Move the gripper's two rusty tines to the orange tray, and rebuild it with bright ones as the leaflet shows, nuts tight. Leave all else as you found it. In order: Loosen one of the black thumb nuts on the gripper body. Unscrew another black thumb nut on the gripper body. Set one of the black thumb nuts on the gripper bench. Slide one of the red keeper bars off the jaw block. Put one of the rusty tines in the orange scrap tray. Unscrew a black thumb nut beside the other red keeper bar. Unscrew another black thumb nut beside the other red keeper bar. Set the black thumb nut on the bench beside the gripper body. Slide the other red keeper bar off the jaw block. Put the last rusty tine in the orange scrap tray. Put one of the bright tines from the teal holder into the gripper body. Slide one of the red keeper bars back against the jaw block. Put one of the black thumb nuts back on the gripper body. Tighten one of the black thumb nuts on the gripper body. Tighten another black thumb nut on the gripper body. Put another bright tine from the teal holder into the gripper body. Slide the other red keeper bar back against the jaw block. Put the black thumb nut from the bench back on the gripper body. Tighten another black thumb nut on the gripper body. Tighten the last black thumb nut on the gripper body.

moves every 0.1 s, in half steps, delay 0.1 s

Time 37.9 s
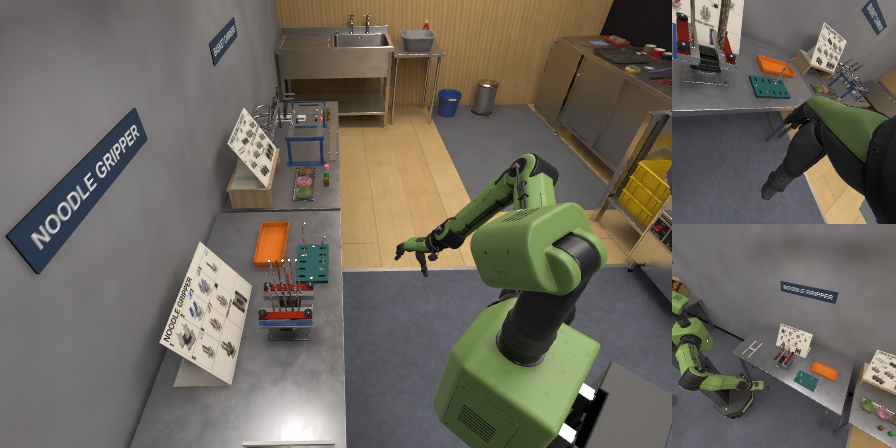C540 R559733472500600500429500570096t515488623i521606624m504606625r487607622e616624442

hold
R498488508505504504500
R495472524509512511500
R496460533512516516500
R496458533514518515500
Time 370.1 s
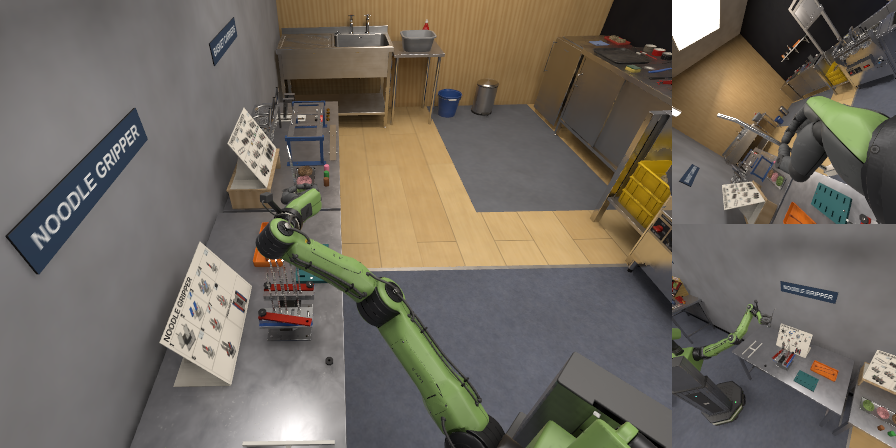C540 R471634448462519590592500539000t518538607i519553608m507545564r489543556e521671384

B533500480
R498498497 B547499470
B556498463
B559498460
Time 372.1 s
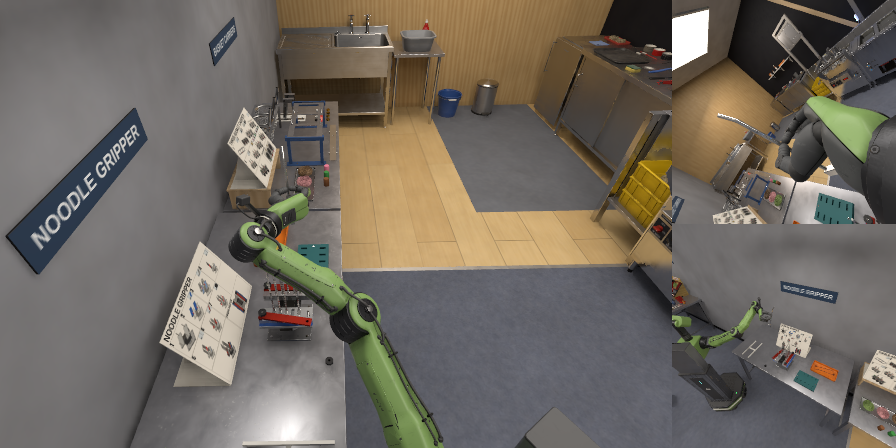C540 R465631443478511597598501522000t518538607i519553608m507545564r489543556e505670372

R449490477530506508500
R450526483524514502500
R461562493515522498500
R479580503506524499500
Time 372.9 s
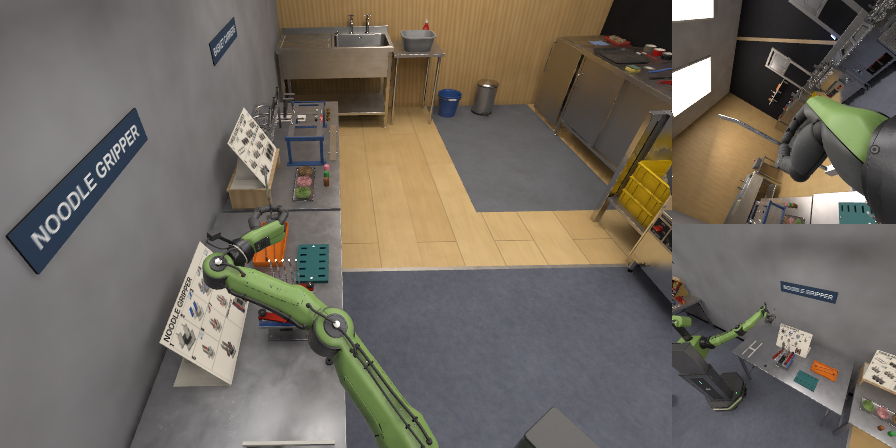C540 R455647442498495600600500502000t518538607i519553608m507545564r489543556e492678368

R508522505492504498500
R505510501495502499500
hold
hold
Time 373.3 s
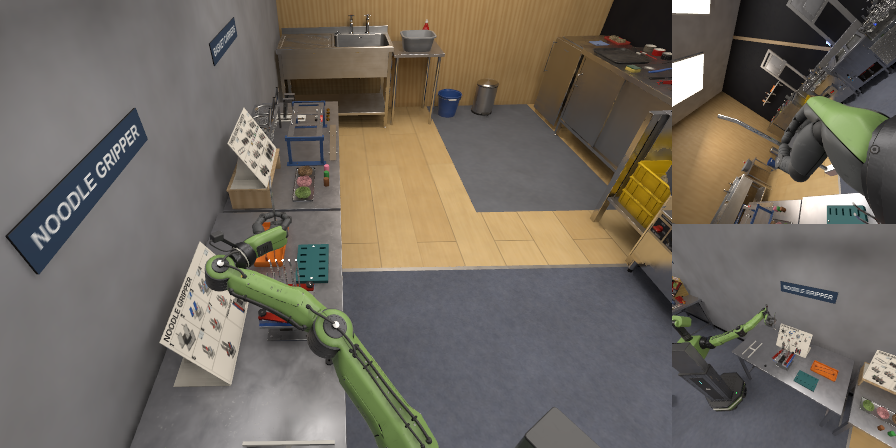C540 R456651442500499600600499500000t518538607i519553608m507545564r489543556e492679369

hold
hold
R500504500
R500510500e500512500
R501520497e500520500
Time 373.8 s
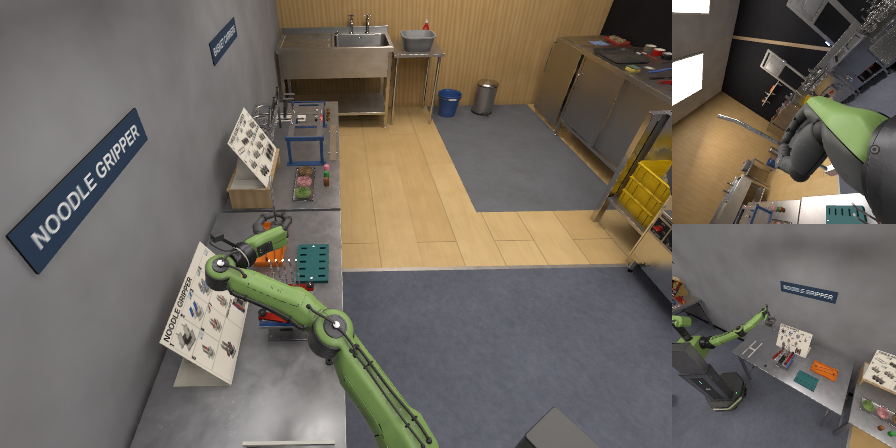C540 R456652442500499600600499500000t518538607i519553608m507545564r489543556e492680369

R501526497e500528500
R502532499e500534500
R502540499e500542500
R502548499e500548500
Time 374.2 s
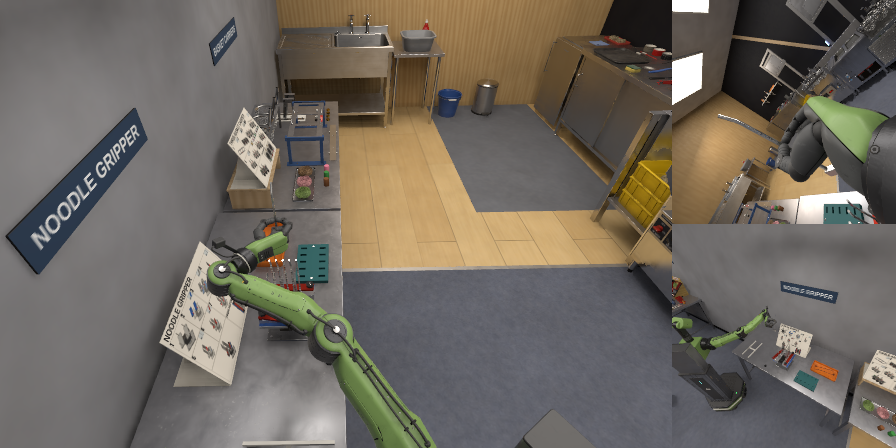C540 R456659442500499600600499500000t518538607i519553608m507545564r489543556e492687369

R500554500e498550501
R500560500e498554501
R502556499e498552501
R503548498e500548500
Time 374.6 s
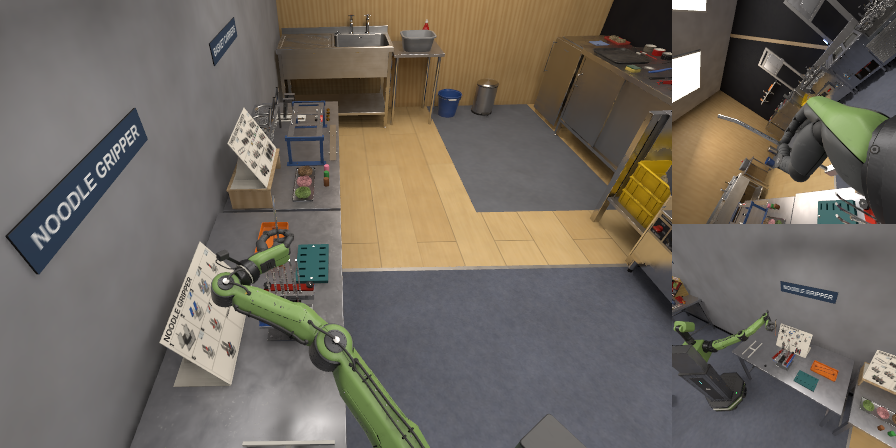C540 R456669443501499600600499499000t518538607i519553608m507545564r489543556e492698369

R503546498e500546500
R503546498e500546500
R502546499e500546500
R502546499e500546500
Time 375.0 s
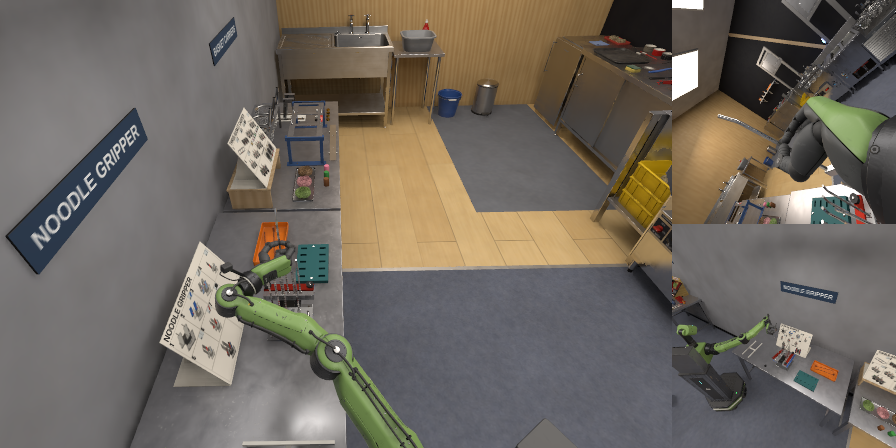C540 R456679442501499600600499499000t518538607i519553608m507545564r489543556e492708369

R503546498e500546500
R503548498e500548500
R502548499e500548500
R502550499e500548500
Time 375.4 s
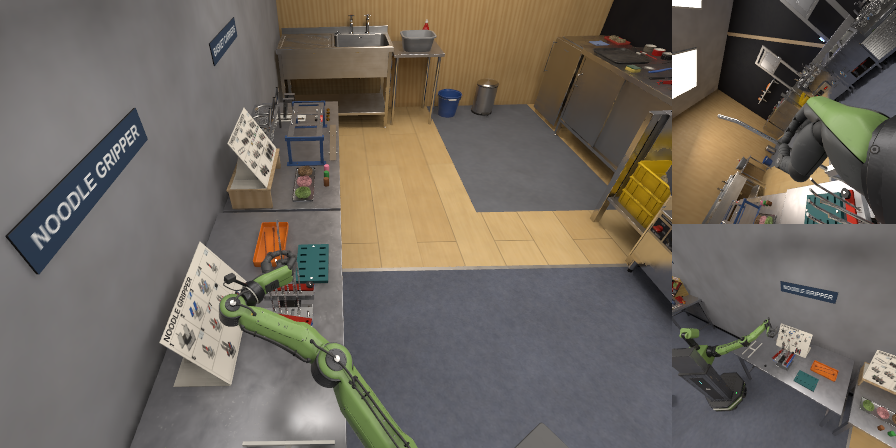C540 R456689442501499600600499499000t518538607i519553608m507545564r489543556e492717369

R502550499e500548500
R502548499e500548500
R501548497e500548500
R502548496e500548500
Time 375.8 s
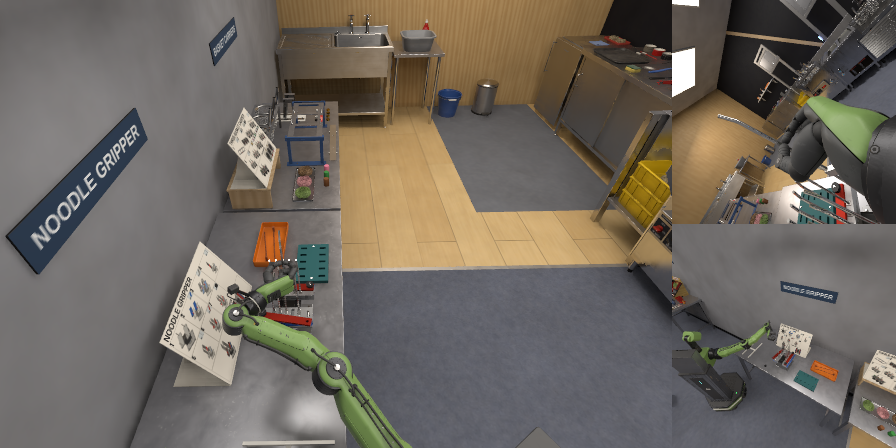C540 R456699443501499600600499499000t518538607i519553608m507545564r489543556e492728369

R503548498e500546500
R502546499e500546500
R502548499e500548500
R502546499e500546500
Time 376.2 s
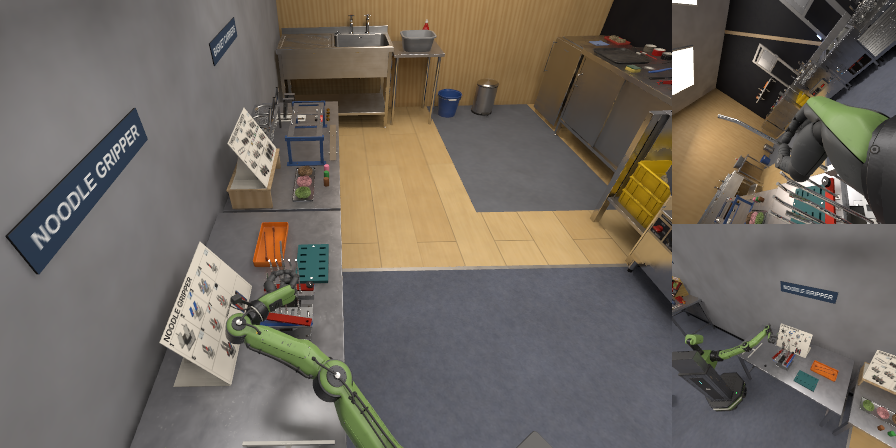C540 R456709442501499600600499499000t518538607i519553608m507545564r489543556e492738369

R502546499e500546500
R503548498e500548500
R503550498e500548500
R502550499e500548500
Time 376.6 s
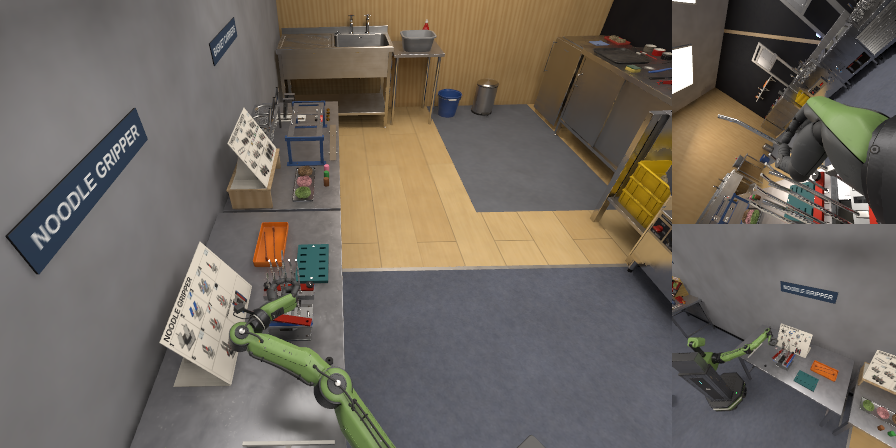C540 R456720442501499600600499499000t518538607i519553608m507545564r489543556e492748369

R502546499e500546500
R502546499t500504498i501495497e500546500
R502542499e502544499
R502536499e502542499
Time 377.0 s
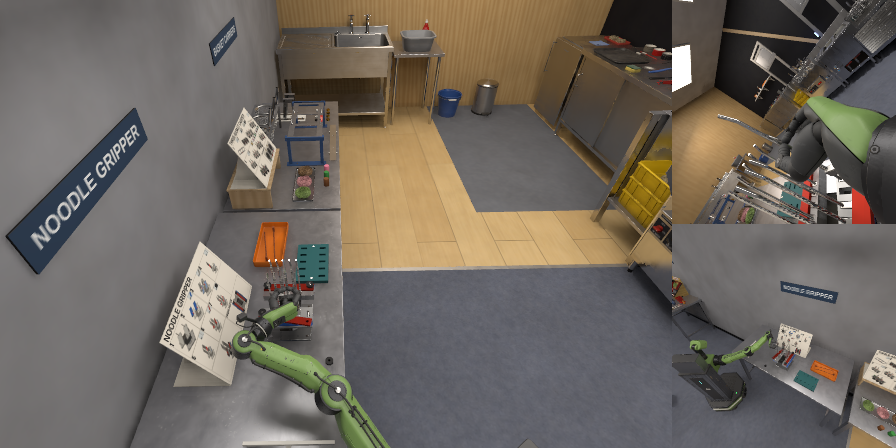C540 R456730442500499600600499500000t518538607i519553608m507545564r489543556e492757369

R502526499e502532499
R502518499e500520500
R502510499e500510500
hold
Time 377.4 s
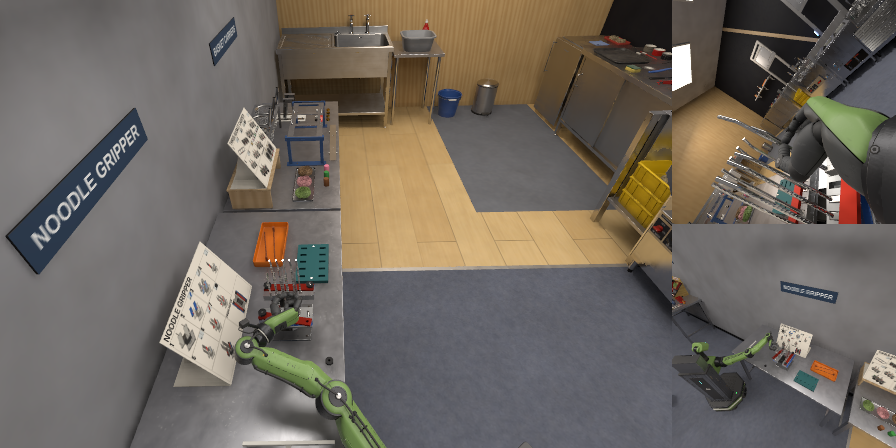C540 R456734442500499600600499500000t518537607i519553608m507545564r489543556e493762369

hold
hold
R499504510505500501500
R500506519508500502500
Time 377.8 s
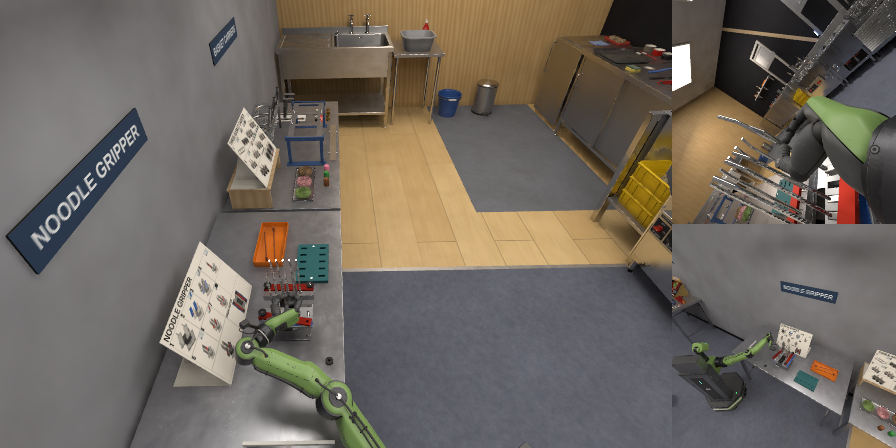C540 R456734443500498600600500500000t517538607i519553608m507545564r489543556e492762369

R500508523510502501500
R502506522513502502500
R501508518
R499512514505500501500
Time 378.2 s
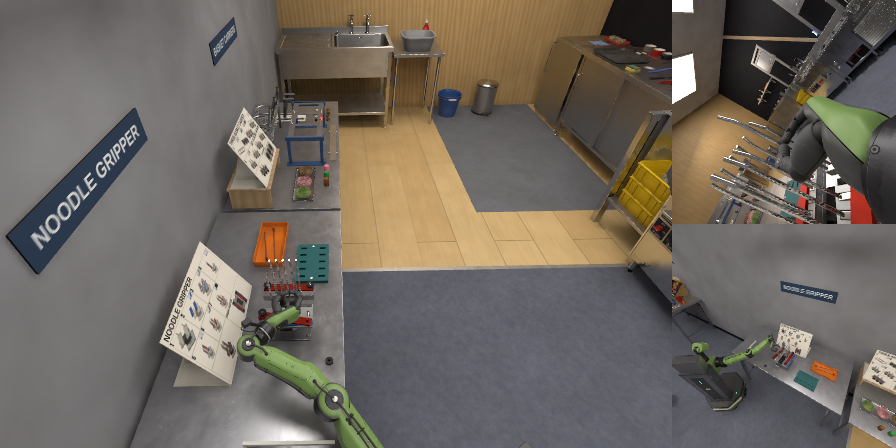C540 R456736448501490600600501499000t517538607i519553608m507545564r489543556e490764368

R499514510
R500514507500500500500
R500514507
R501512506
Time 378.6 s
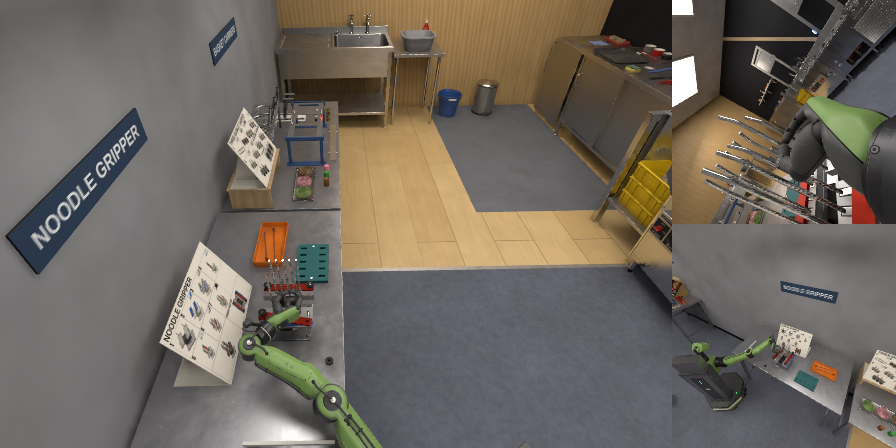C540 R456739450501490599600501499000t517538607i519553608m507545564r489543556e490766368

R500508504
hold
hold
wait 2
R500500500497500499500
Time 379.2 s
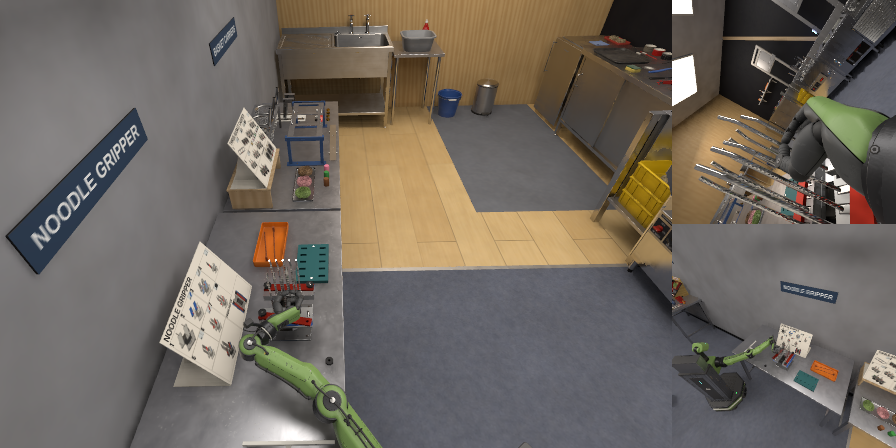C540 R456739450501490599600501499000t517538607i519553608m507545564r489543556e490767369

hold
R501502502497500499500
R501502502498500501500
R501502502498498501500
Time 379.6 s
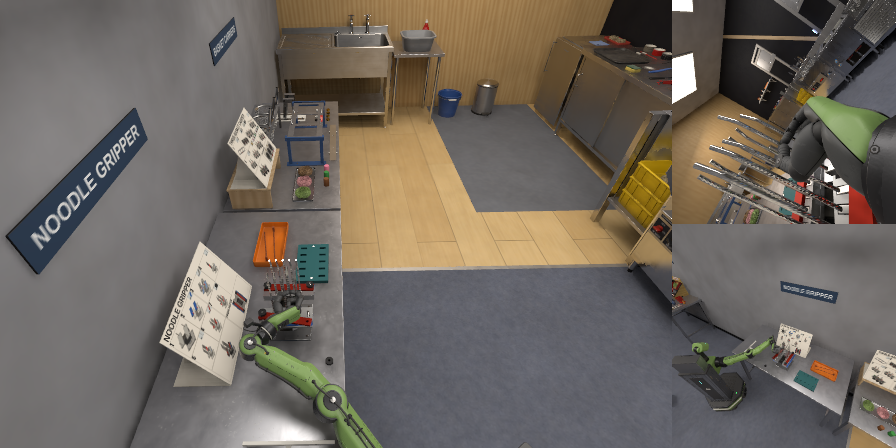C540 R456740450501492600600500499000t517538607i519553608m507545564r489543556e490767369

R501500502497498499500
R501500502497498499500
R501502502497500499500
R500502500497500499500
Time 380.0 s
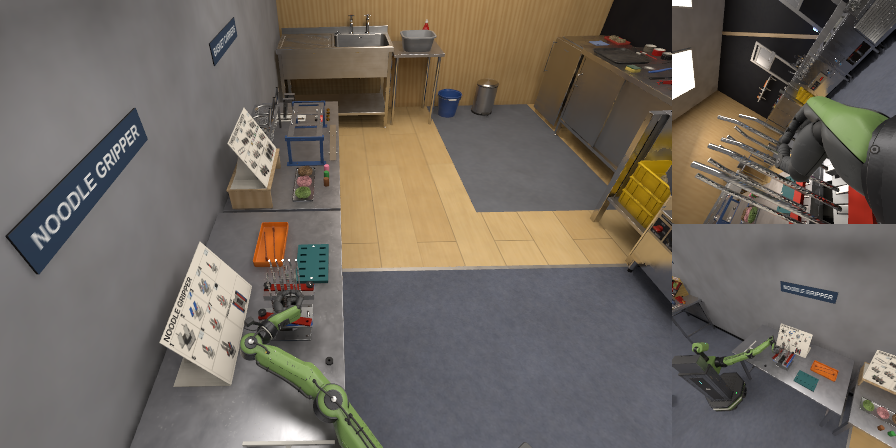C540 R456740451500494600600500500000t517538607i519553608m507545564r489543556e490767369

R500502500496498500500
R501500502
R501500502
R501502502498500501500
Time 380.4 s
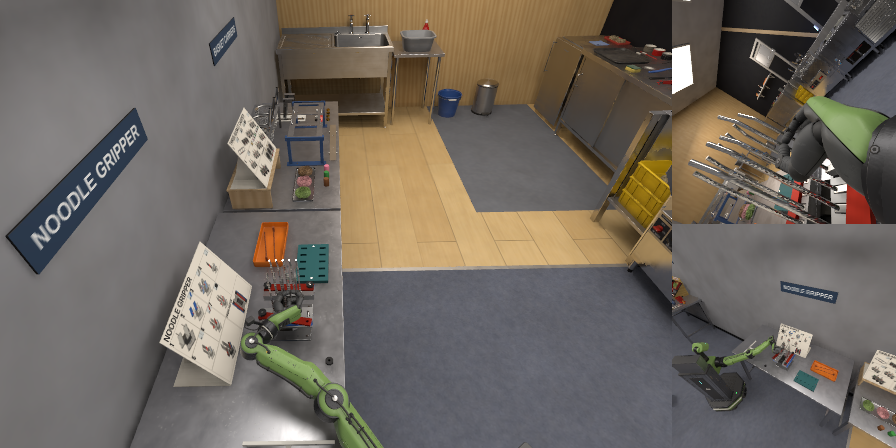C540 R456741451499495600600500501000t517538607i519553608m507545564r489543556e491767369

R501504502
hold
hold
hold
hold
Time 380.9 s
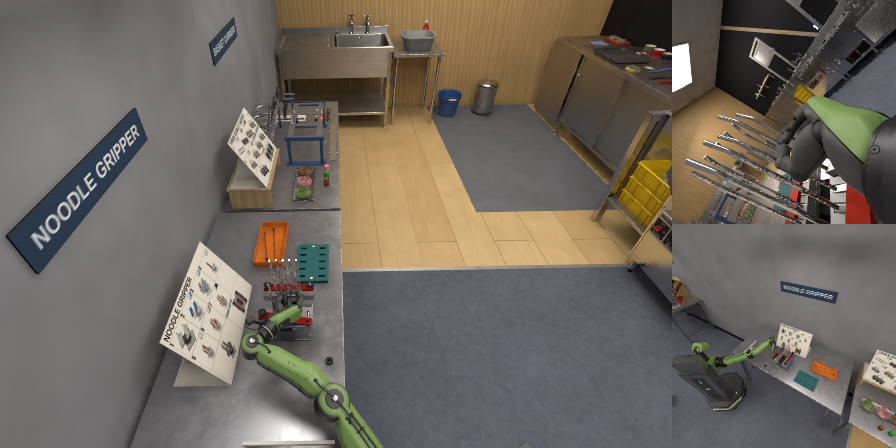C540 R456741452499496600600501501000t517538607i519553608m507545564r489543556e491767370

hold
R499500498497500499500
R501502497
hold
R500502500
R501504502
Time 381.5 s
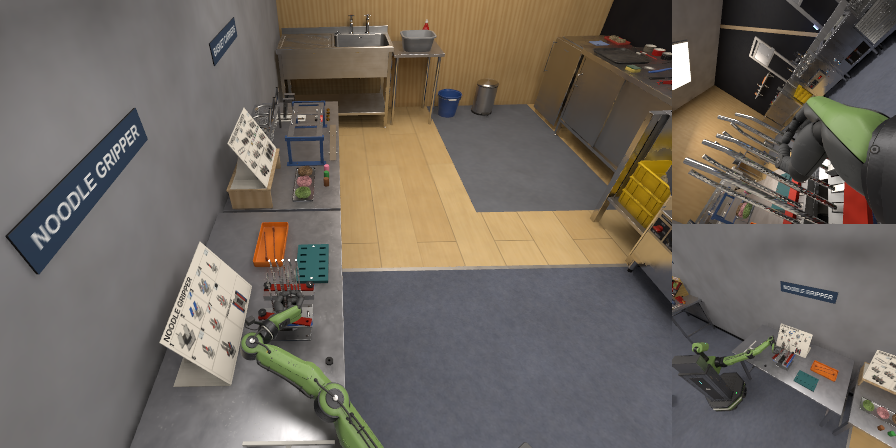C540 R456742451499497600600501501000t517538607i519553608m507545564r489543556e491767370

hold
R501502502
R500502500497500499500
R500504500
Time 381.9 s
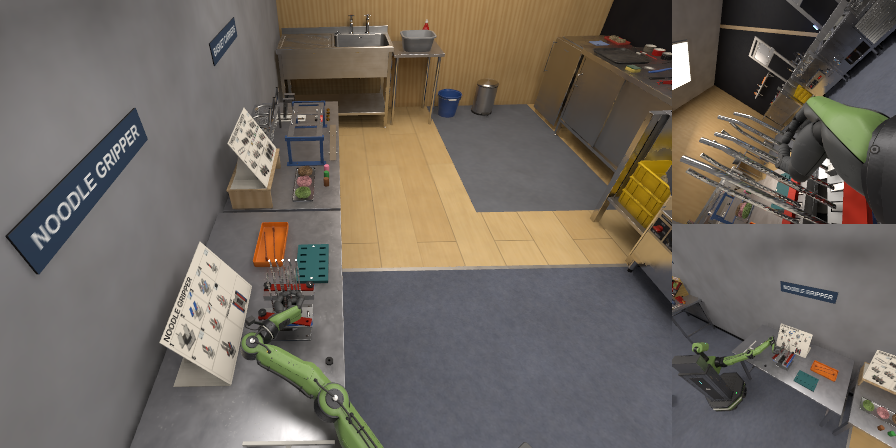C540 R456743452499498600600500501000t517538607i519553608m507545564r489543556e491768370

R500506500
R500504500498500501500
hold
hold
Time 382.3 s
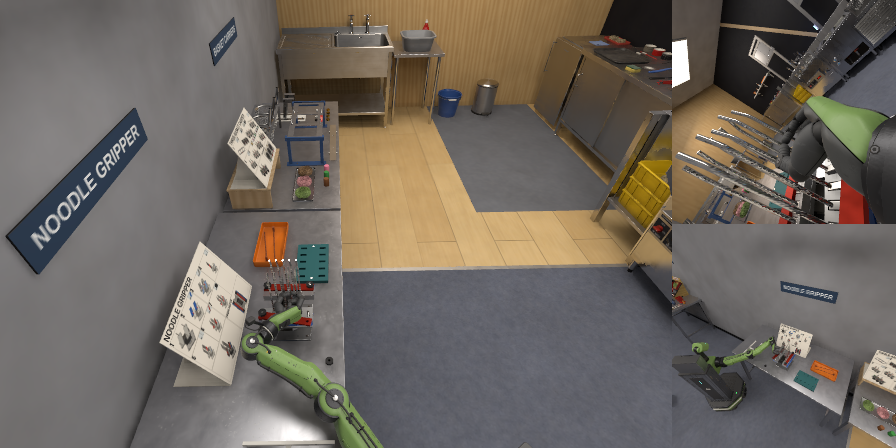C540 R456744452499499600600501501000t517538607i519553608m507545564r489543556e491768370

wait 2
R502500499
R501500497497500499500
R501502495496500500500
R501502495496500500500
